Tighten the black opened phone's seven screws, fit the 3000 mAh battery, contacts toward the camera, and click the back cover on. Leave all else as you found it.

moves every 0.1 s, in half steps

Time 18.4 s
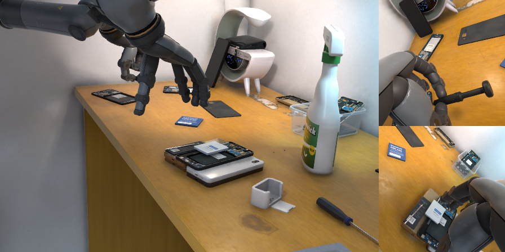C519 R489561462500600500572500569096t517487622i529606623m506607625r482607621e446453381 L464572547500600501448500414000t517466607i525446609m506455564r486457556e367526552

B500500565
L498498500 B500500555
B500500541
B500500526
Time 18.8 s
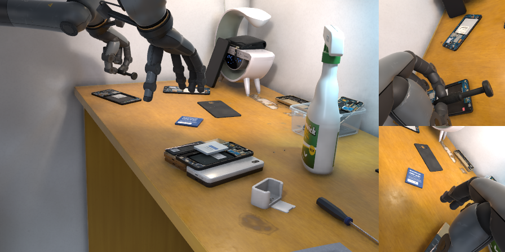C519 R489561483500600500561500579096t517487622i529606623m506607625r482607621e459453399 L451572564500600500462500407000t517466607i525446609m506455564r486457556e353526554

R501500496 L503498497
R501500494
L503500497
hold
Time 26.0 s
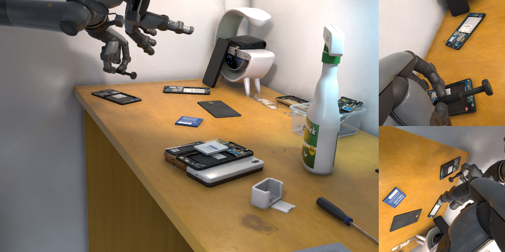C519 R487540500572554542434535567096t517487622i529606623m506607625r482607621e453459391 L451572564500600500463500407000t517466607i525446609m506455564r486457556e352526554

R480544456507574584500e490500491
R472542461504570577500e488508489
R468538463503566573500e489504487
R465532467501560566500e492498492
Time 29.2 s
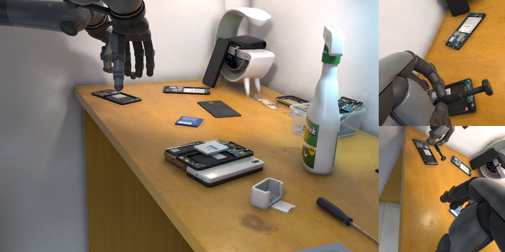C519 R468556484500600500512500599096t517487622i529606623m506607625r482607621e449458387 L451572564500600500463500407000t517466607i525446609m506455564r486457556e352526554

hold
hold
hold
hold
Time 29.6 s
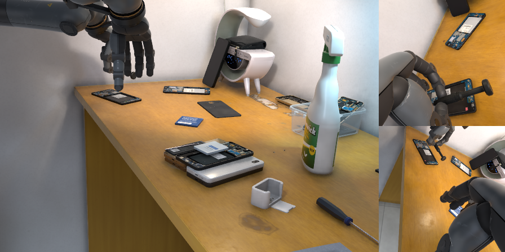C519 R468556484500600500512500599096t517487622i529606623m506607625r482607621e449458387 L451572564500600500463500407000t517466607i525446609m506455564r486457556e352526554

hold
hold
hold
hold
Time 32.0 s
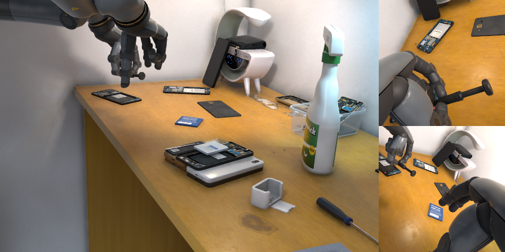C519 R475553489495597525548481585086t517496624i528597625m506600625r487540567e435480379 L460573552508598480451486414000t517466607i525446609m506455564r486457556e354523557

R529488523530546520500t500510500i499493500m500493500 L536504451473516485500
R531490524527546523500t500508500i499490500m500490500 L537504449471516485500e507500496
R532490522529544525500t500506500i499489500 L539504450473516483500e510492509
R531490524528544527500t500505500i499491500m500490500 L539504448474514481500e509492506
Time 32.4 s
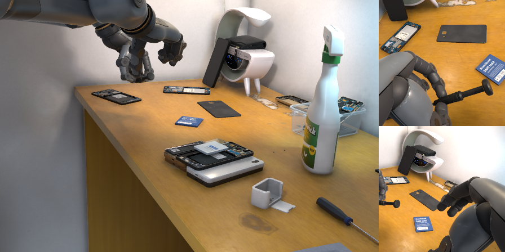C519 R481550495490588547577477559065t517506624i527586625m506589625r487540567e422501382 L468573540515590459439476424000t517466607i525446609m506455564r486457556e356522557

R529492523528542529500t500506500 L539504450474514481500
R527494523527540533500t500510500i500496500m500490500 L537504449474514481500
R523500526525536533500t500510500i500496500m500495500 L537504449474514479500
R509522539517526525500t500503500i500495500m500495500 L537504447476512480500
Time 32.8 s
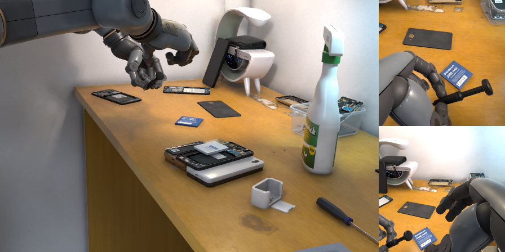C519 R487549501487574566594489531047t517516624i527580625m506580625r487540567e412517392 L477574528522578441429472436000t517466607i525446609m506455564r486457556e358522554

R496540552509514513500t500503500i500495500m500496500 L534504451478510480500
R495530540i500499500m500498500 L521502472485506486500
R496512516t500509499i500496499m500495499r500500498 L508502492
Rt499500500i500498500m500499500r500500501 L500500500
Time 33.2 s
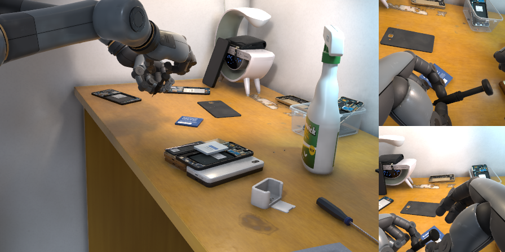C519 R486555508487572568596491528041t517519624i526577625m506576624r487540566e409524401 L481574523526570434424472441000t517466607i525446609m506455564r486457556e360523551

R499498498500500500500t500499500i500499500r500500501
R500500500500498502500t500497500r500500501
R503508505499494506500
R506516510498490510500
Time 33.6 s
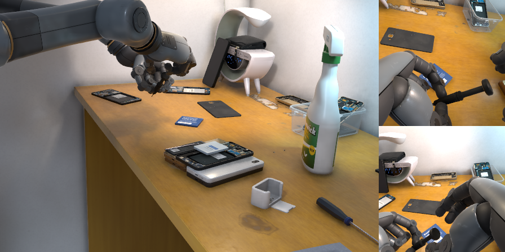C519 R486556508483572567595494530041t517518623i526576625m506576625r487540567e412523400 L481574523526570434424473441000t517466607i525446609m506455564r486457556e360523551

R503522515500490510500
R495526519500492508500t500501500i500499500m500499500
R489528522
R486526525t500503500i500497500m500498500
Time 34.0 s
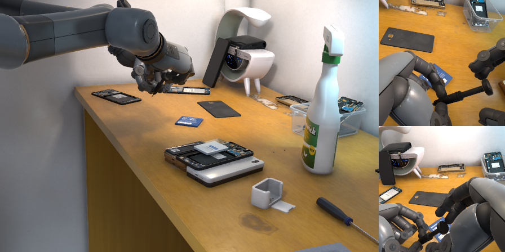C519 R485561512476571566594499535040t517518623i526575625m506575625r487540567e417523401 L481574523526571434424472441000t517466607i525446609m506455564r486457556e360523551

R486526523t500504500i500498500
R487522521t500502500i500498500m500498500
R490520518m500499500
R492514515t500505499i500497499m500497499r500500499
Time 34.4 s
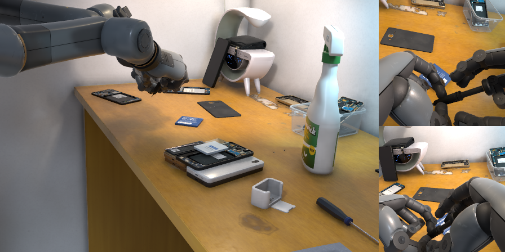C519 R482566517477571566594499535035t517521623i526572625m506573625r487540567e415526406 L481574523526571434424472441000t517466607i525446609m506455564r486457556e360523551

R496508509t500501500i500498500m500498500r500500499
R497502503t500502500
Rt501507499i500496500m500497499r500500498
Rt500503500m500496500r500500501
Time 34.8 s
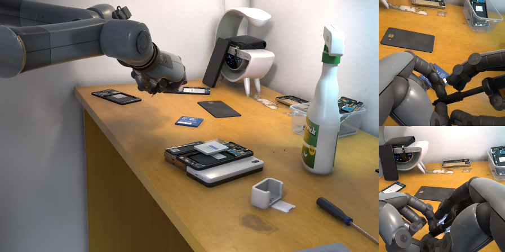C519 R482567518476571566594499535026t517527623i526569624m506570624r487540565e414527407 L481574523526570434424473441000t517466607i525445609m506455564r486457556e360523551

Rt500503500i500495500m500496500
Rt500501501i500496500m500497501
Rt500502500i500496500m500496500
Rt500503500i500496500m500495500
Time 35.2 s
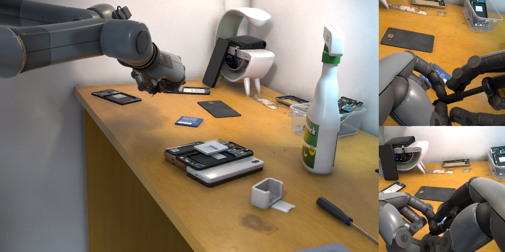C519 R482567518477571566594499535019t517528623i525564624m506565624r487540567e414527407 L481574523526571434424473441000t517466607i525445609m506455564r486457556e360523551

Rt500504500i500496500m500495500
Ri500496500m500495500
Rt500503500i500496500m500495500
Rt500504500i500496500m500495500
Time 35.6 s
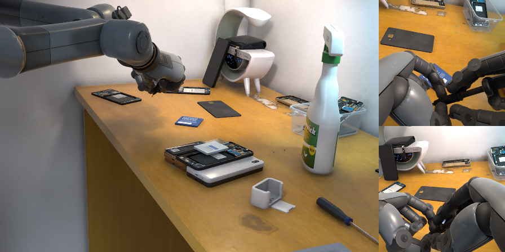C519 R482567518477571566594499535011t517532623i525560624m506559625r487540567e414527407 L481574523526571434424473441000t517466607i525446609m506455564r486457556e360523551

Rt500504500i500496500m500495500
Rt500504500i500495500m500501500
Rt500504500i500499500m500501500
Rt500501499i500499499m500497499
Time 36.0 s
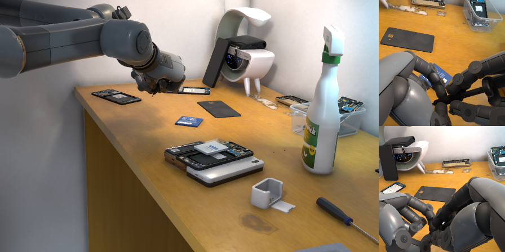C519 R482567518477571566594499535005t517536624i524557625m506558625r487540567e414527407 L481574523526571434424473441000t517466607i525446609m506455564r486457556e360523551

Rt501505498i500496498m500494498r500500498
Rt501509497i499494498m500492497r500500497
hold
Rr500500497
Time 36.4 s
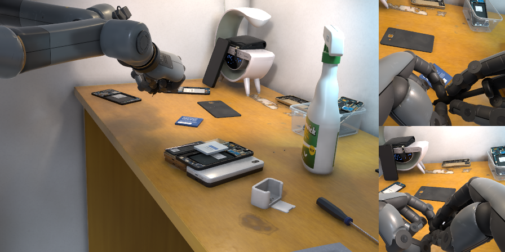C519 R482567518477571566594499535003t517536623i524556624m506556624r487540564e414527407 L481574523526571434424473441000t517466607i525446609m506455564r486457556e360523551

Rr500500497
Rm500495498r500500497
Rr500500497
hold
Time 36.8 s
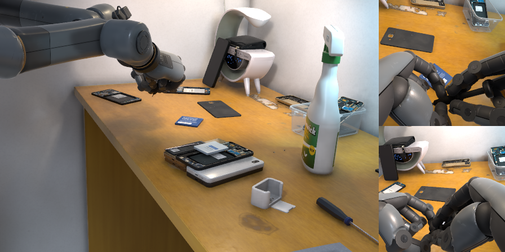C519 R482567518477571566594499535003t517536623i524556624m506556625r487540560e414527407 L481574523526571434424473441000t517466607i525446609m506455564r486457556e360523551

Rr500501497
hold
hold
Rr500501498
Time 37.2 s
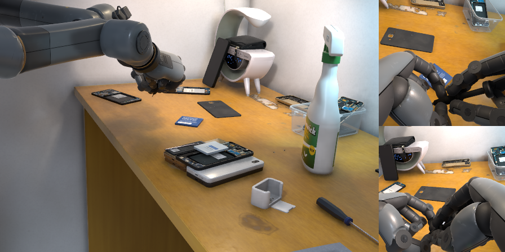C519 R482567518477571566594499535003t517536623i524556624m506556625r487541558e414527407 L481574523526571434424473441000t517466607i525446609m506455564r486457556e360523551

hold
hold
hold
hold
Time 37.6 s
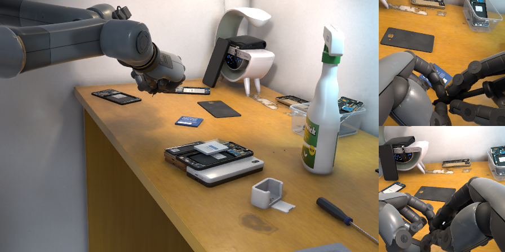C519 R482567518477571566594499535003t517536623i524556624m506556625r487542556e414527407 L481574523526571434424473441000t517466607i525446609m506455564r486457556e360523551

hold
hold
hold
hold
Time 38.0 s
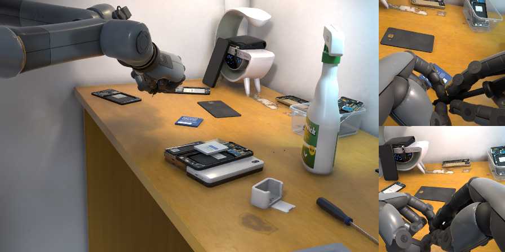C519 R482567518477571566594499535003t517536623i524556624m506556625r486542556e414527407 L481574523526571434424473441000t517466607i525446609m506455564r486457556e360523551

hold
hold
hold
hold
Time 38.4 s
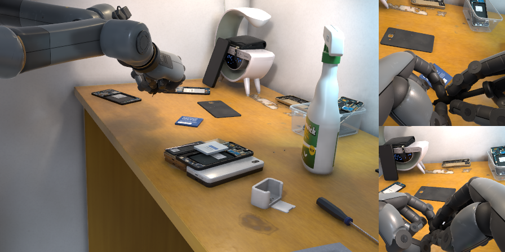C519 R482567518477571566594499535003t517536623i524556624m506556625r486542556e414527407 L481574523526571434424473441000t517466607i525446609m506455564r486457556e360523551

hold
hold
hold
hold
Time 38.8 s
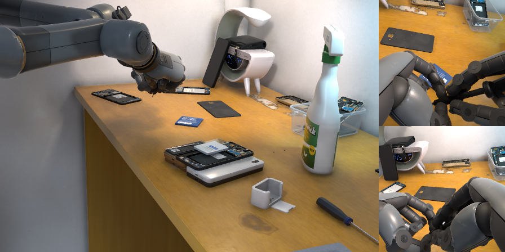C519 R482567518477571566594499535003t517536623i524556624m506556625r486542556e414527407 L481574523526571434424473441000t517466607i525446609m506455564r486457556e360523551

hold
hold
hold
hold
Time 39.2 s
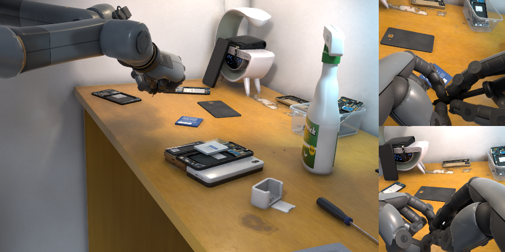C519 R482567518477571566594499535003t517536623i524556624m506556625r486542556e414527407 L481574523526571434424473441000t517466607i525446609m506455564r486457556e360523551

hold
hold
hold
hold
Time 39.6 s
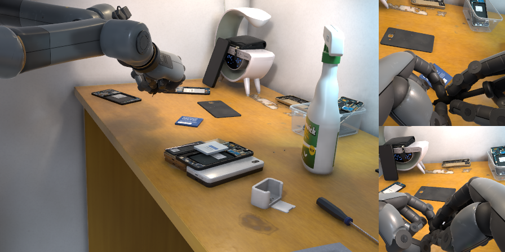C519 R482567518477571566594499535003t517536623i524556624m506556625r486542556e414527407 L481574523526571434424473441000t517466607i525446609m506455564r486457556e360523551

hold
hold
hold
hold
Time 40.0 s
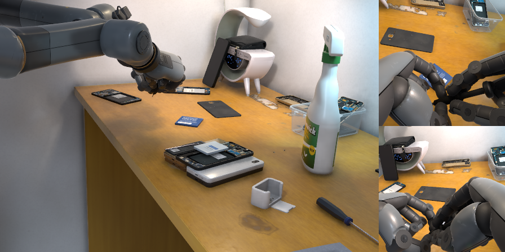C519 R482567518477571566594499535003t517536623i524556624m506556625r487542556e414527407 L481574523526571434424473441000t517466607i525446609m506455564r486457556e360523551

hold
hold
hold
hold
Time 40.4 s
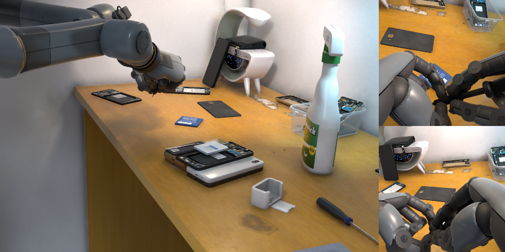C519 R482567518477571566594499535003t517536623i524556624m506556625r486542556e414527407 L481574523526571434424473441000t517466607i525446609m506455564r486457556e360523551

hold
hold
hold
hold
